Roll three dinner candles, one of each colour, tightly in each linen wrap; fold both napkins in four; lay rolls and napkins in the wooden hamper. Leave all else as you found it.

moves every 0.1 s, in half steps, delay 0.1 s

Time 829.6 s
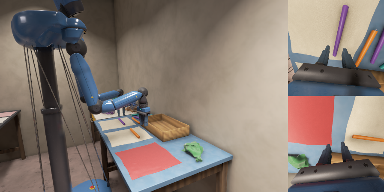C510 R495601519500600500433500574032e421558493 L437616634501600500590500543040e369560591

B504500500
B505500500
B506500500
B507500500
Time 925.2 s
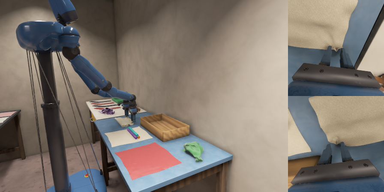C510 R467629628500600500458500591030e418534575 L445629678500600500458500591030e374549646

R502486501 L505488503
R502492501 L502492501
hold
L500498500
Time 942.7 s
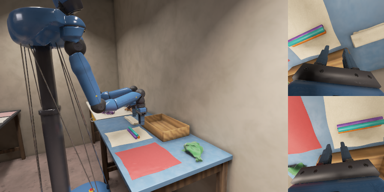C510 R489606539500600500458500591030e425556493 L473606599500600500514500599045e395554584

R507508504 L504508501500492498497
R515514505501500498500 L508514500500486498500
R522520507 L513520501501480498500
R529528512501500498500 L515526503501476496497
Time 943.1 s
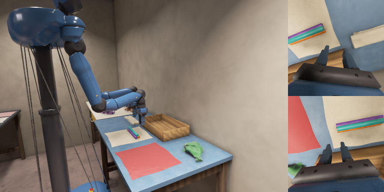C510 R491608541501600500458500591030e426556494 L474608600501600500507500600042e395554585

R532530515501500496500 L517530502499472496500
R530530516501500496500 L517530504499470496497
R532530515501500496500 L517530504501470496500
R532530513501502496500 L517530504501470496497
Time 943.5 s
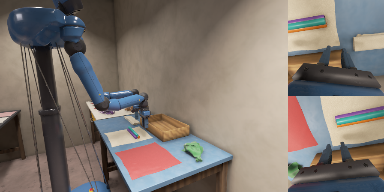C510 R498614544503600501458500591030e431554497 L478614600503600500487500599036e397553585

R532530513 L517530502501472496500
R527532512501500498500 L515532503501474496497
R523536511 L513536503500478498500
R518540508 L509540502498486500500
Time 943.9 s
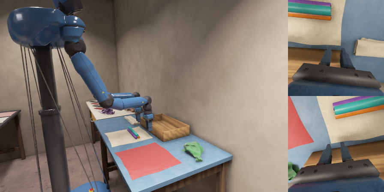C510 R505622547505600502459501591030e437551501 L481622601506600502466500594030e400552585

R514542505 L507542503498492500500
R507540503500500502500 L504540501500496502500
R504534501499500502500 L502534501
R502524500 L500524500499500502500
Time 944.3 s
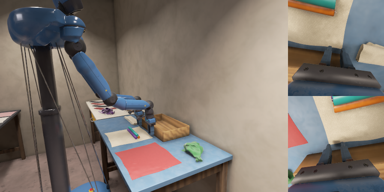C510 R508631548504600502459500591030e442547504 L483631601504600502458500591030e405549586

R500514500 L500516500
R500506500
hold
hold
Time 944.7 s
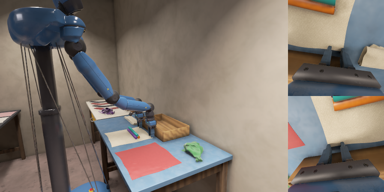C510 R508635548504600501458501591030e445545506 L483635601503600501458500591030e408548587

hold
L500500500
hold
R502500500
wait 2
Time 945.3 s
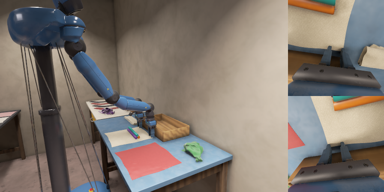C510 R508635548504600501458501591030e445545506 L483635602503600501458500591030e408548587

hold
R500502500 L500500500
R500506500 L500504500
R500508500 L500506500
R500508500 L500504500
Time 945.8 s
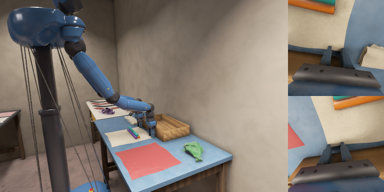C510 R508636548504600501458501591030e445545506 L483635602503600501458500591030e408547587

R498510500500500502494 L500506498500500500495
R499512502 L501506498
R497510505 L503506495500500500494
R496510507 L503506495
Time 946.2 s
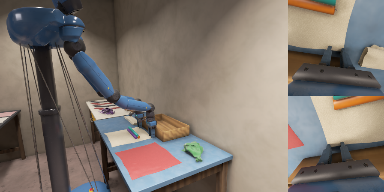C510 R508636548503600501458500591030e447544507 L483636601503600501458500591030e409547587

R495510505500500500494 L503506493
R495510505500500500494 L503506493500500500494
R495508505500500500494 L503506493
R495508505500500500494 L503506495500500500494
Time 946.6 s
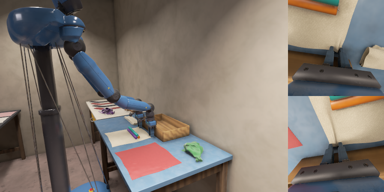C510 R508636549503600501458500591018e446544508 L484636600504600502458500591018e409547587

R497510505500500500495 L503506493
R497510505500500500496 L503506493500500500496
R495510505500500500497 L503506495
R495508505500500500497 L503506495500500500497
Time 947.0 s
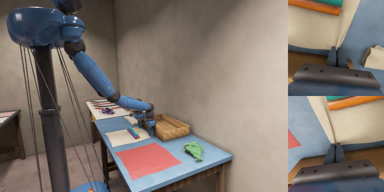C510 R507636550503600501458500591007e446544508 L484636599504600502458500591008e410547586

L503506495
R499510502500500500497
R498510500
hold
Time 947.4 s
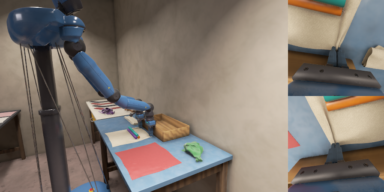C510 R507636551503600501458501591002e446543509 L485636598504600502458500591007e410546586

R498508500500500500504
hold
hold
hold
hold
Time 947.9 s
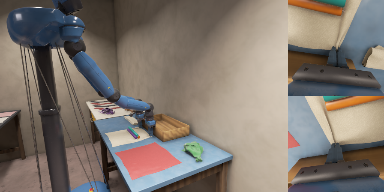C510 R507636551504600501458501591002e446544509 L485636598504600502458500591007e410546586

hold
hold
R498506499 L498502500
R496500499 L498498499
R493492497502502500500 L498490499
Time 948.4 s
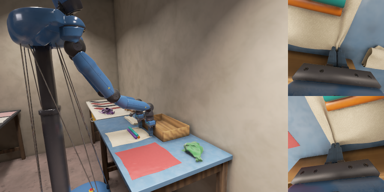C510 R507636551504600501458501591002e446544509 L484636598503600502458500591007e410547586

R493482496 L495480497500502498500
R488472494501500498500 L490472494
R486468495503500497500 L484470493501500498500
R484470493503500497500 L486470495501500496500
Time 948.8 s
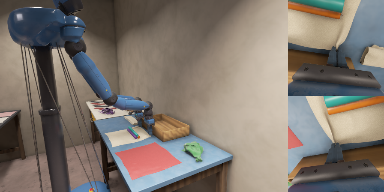C510 R505631551505600502459500591002e441547505 L483631597505600502459501591007e405549585

R486472493501500496500 L486474493501500496500
R484476493501500496500 L484476493503500495500
R482476492501500496500 L482478492503500495500
R479478490503500493500 L479480490503500493500
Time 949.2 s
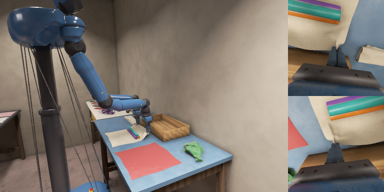C510 R502625549508600504459500591002e434552501 L480625596508600503459500591007e398553583

R477480489503500493500 L479480489503500493500
R474482487503500493500 L477482489503500493500
R475484489504500491500 L477484489503500493500
R475488489504500491500 L475490489504500491500
